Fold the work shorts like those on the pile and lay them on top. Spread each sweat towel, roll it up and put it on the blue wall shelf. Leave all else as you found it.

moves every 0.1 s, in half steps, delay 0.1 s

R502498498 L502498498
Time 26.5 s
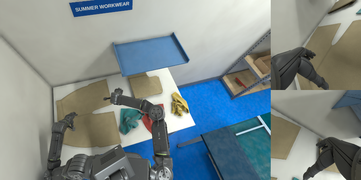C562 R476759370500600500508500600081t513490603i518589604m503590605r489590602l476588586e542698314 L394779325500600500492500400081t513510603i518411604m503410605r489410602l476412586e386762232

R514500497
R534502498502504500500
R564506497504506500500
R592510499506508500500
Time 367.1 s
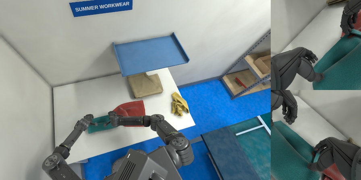C562 R463793334492599491467506594042t513512605i518567605m503567605r490567602l477569592e549730311 L425793328507599488515488402043t512489605i518433605m503433605r490433602l477431592e406710247

R514498475 L516498475 B509500501
R513498479 L513498481500502500500 B507500501
R509498485 L509498487 B505500501
R507500491 L507498491
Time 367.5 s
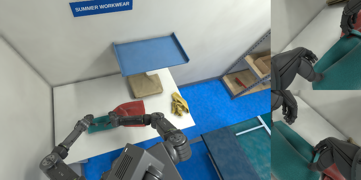C562 R463793334492599491467506594042t513512605i518567605m503567605r490567602l477569592e549731313 L425793327507599488515487402043t512489605i518433605m503433605r490433602l477431592e404710247

L506498494
hold
hold
hold
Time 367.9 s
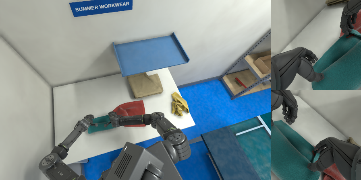C562 R464793333493599491467506594042t513512605i518567605m503567605r490567602l477569592e550731313 L426793327507599488514487402043t512489605i518433605m503433605r490433602l477431592e403710246

hold
R502488498498498500500 L502488496502500500500
R503478492496498498500 L503480488
R508476477494498498500 L506478470504500502500
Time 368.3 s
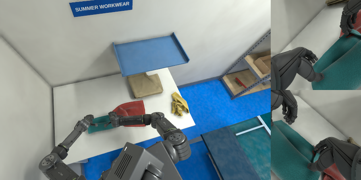C562 R463792333493599490466507594042t513512605i518567605m503567605r490567602l477569592e550731314 L426792327507599489514488402043t512489605i518433605m503433605r490433602l477431592e403710245

R513480461 L511482453506500502500
R516488447498498500500 L514490441
R518492439 L515494437504500500500
R517496437504498502500 L517496437504500500500
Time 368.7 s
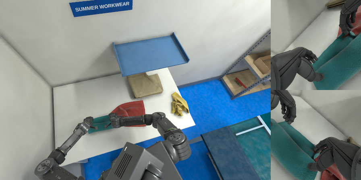C562 R465790327493599488465509593042t513512605i518567605m503567605r490567602l477569592e553732312 L427789319506599492514491401043t512489605i518433605m503433605r490433602l477431592e400710237

R518502441506500502500e515514483 L516500441506500502500
R515518453510500505500 L513518453512500501500
R512534469515500507500 L510534469518500503500
R507542481521500509500 L507544481522500502500
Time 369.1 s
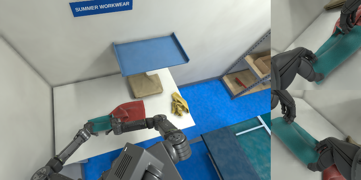C562 R468791318492599492465504594042t513512605i518567605m503567605r490567602l477569592e555735309 L429791311506600496515496401043t512489605i518433605m503433605r490433602l477431592e399712229

R505542490523500508500 L505542488524500502500
R504534494525500508500 L503534492524500504500
R504526494525500508500 L504526494524500504500
R504516494521500509500 L504516496522500504500
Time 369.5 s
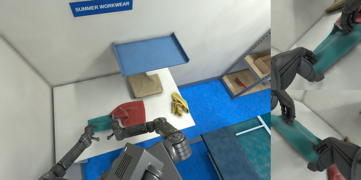C562 R468797317487599505465491593042t513512605i518567605m503567605r490567602l477569592e555738304 L429797309504599510514509401043t512489605i518433605m503433605r490433602l477431592e403718223

R504510496517500507500 L504510496518500503500
Li500501500
hold
Ri499499500
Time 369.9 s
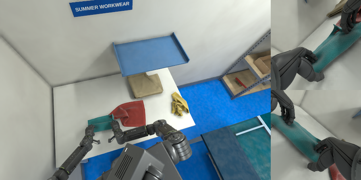C562 R468798317484598514466481592043t513512605i518567605m503567605r490568602l477569592e556739303 L430799309502598519514519403043t512489605i518433605m503433605r490433602l477431592e405721219

hold
hold
R500502504t500505500i500495500m500495500r500495500l500495500 L500500504t500495500i500505500m500505500r500505500l500505500
R499500508 L499498508e497494514
R497500510t500505500i500495500m500495500r500495500l500495500 L499498510t500495500i500505500m500505500r500505500l500505500e495494516
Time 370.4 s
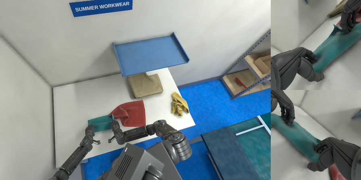C562 R468798317483597515466480592039t513514605i518565606m503565605r490566602l476566592e555739303 L429799310502598520514519403039t512486605i518435605m503435605r490435602l477434592e405721220

R499500510t500505500i500495500m500495500r500495500l500495500 L499496510t500495500i500505500m500505500r500505500l500505500
R499500508t500505500i500494500m500496501r500495500l500495500 L501496508t500495500i500505500m500505500r500505500l500505500
R499500508t500505500i500494500m500496501r500495500l500495500 L501498508t500495500i500505500m500505500r500505500l500505500
R499500508t500505500i500494500m500495501r500495500l501495500 L501498508t500495500i500505500m500505500r500505500l500505500
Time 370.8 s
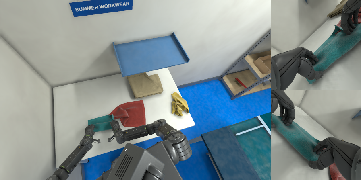C562 R467798318483598515466480592027t513520605i518559606m503559605r490560602l476560592e555739303 L429798311502598520514519403027t512481605i518441605m503441605r490441602l476440592e405721221

R499500508t500506500i500494500m500495500r500495500l501495500 L501498508t500494500i500505500m500505500r500505500l500505500
R500500506t500506500i500493500m500494500r500495500l500495500 L500496506t500494500i500506500m500505500r500505500l500506500
R500500506t500507499i500493499m500494499r500495500l500495500 L500498506t500494500i500506500m500506500r500505500l501506500
R500500504t500508499i500492499m500494500r500495500l500495500 L500498504t500493500i500506500m500506500r500505500l501506500
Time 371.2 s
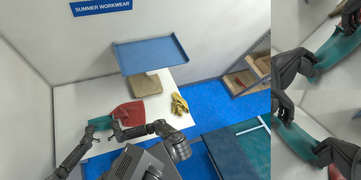C562 R467798320483598515466480592019t513523605i518554606m503554606r489554602l477553592e555738304 L429798312502598520514519403017t513476605i518446606m503446606r490447602l476447592e405721222

Rt500504499i500491499m500494500r500495500l500495500 Lt499493499i500507499m500506499r500505500l500506500
Rm500494499r500495500l500495500 Lt499492499i500507499m500507499r500505500l500505500
Ri500492499m500493499r500494500l500495500 Lt499494499i500507499m500507499r500506500l500506500
Ri499492499m500493499r500494500l500495500 Lt500496499i500507499m500507499r500506499l500506500
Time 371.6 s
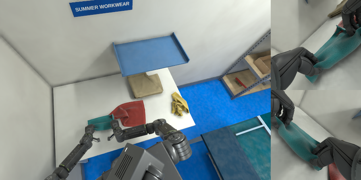C562 R467797320483598514466481592013t512524605i518548606m503550606r489549603l477547592e555738304 L429798313502598519514519403010t513474606i518451606m503451606r489452603l477454592e405720223

Ri499492498m500493499r500494499l500495500 Li499508499m500507499r500507499l500505500
Ri499492498m500499499r500493499l500495500 Lt500490498i499504499m500503499r500506499l500502500
Rt501510498i500495498m500497498r500492499 Lt500483495i499506497m501504497r500505500
Rt501517496i499492497m501495498 Lt501476493i499509496m501506497r500505499l501501500
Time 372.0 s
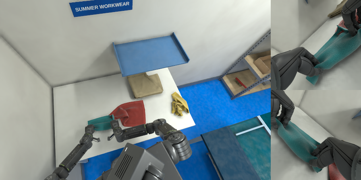C562 R467797320483598514466480592011t512522605i518544606m503547606r489544603l476541592e555738304 L429797313502598519514519403009t513476606i518455606m503454606r489458603l476459592e405720223

Rt502521494i499490496m501494498r501495499 Lt501474492i499510496r501504499
Rr502495498
Rt501518494m500495498 Lm500506498r502505498
Li500510496m500506497
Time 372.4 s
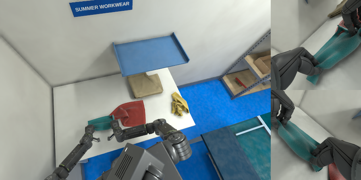C562 R467797320483598514466480592006t513526605i518544606m504545605r489541603l476540592e555738304 L429797313502598519514519403006t513475606i518456606m503456606r489459603l477460592e405720223

Lr501504498
Ri498489496 Lt502474491m501506497
hold
R504500500496500498500t501518494m500494498e499494508 L502498500498500500500
R502496500492500499500 L502494500494500498500
R502492502488502495500i500489496 L500488504488498499500
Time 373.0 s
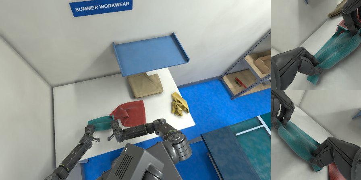C562 R467797320484598514465481592005t513526605i517543606m503545606r489541603l476540592e555738305 L429797313502598519514518403006t513475606i518456606m504456606r489459603l477460592e404720223

R500486506481502493500 L500484506482498497500
R501482510477502492500t501519494 L499480508478498498500
R499480512477502492500m501495498 L499478510476498496500
R497480514477502492500t501520494m501494498 L497478514474498496500
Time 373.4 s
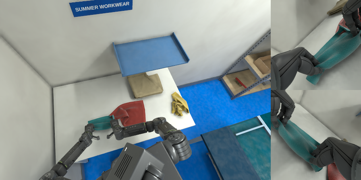C562 R467795321488599504466492594005t513526605i519542605m503544606r489540603l476540592e554736307 L429795314504600509516508402006t513475606i518456606m504456606r490460603l477460592e402715229

R497480516477502492500 L497480516474500496500
R495482518475500494500i498489495 L497480518476500496500
R495482520476500496500t501521493m500494497 L495480520476500496500
R496482522476500496500 L494482525475498494500
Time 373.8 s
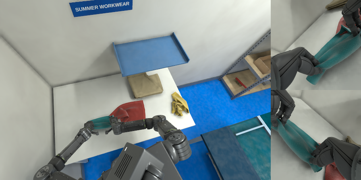C562 R466792324492599491466506594004t514526605i519542605m504543606r490539603l476540592e553734311 L428792316506600495516494402006t513475606i518457606m504457605r490461602l477460592e400710236

R494482527476502498500 L494482529475500494500
R492484531474502498500e484478527 L492484533475500494500
R490486535474502498500 L491484537475500494500
R489490541476500498500 L489490543475498494500
